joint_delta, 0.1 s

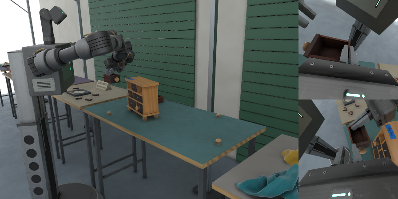R joints 108 30 -97 115 -34 36 -102, 391 0 329, -39 67 -64, 86 50 0, 24. L joints 110 35 -114 109 -38 66 -139, 364 118 288, -72 -47 -50, -55 84 0, 5. Torso joints 783. Base. Camera 528 -1537 574, 6 96 -27, 100 -8 -3

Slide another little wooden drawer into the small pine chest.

R494493500507503483505500 L495485492511497495478495
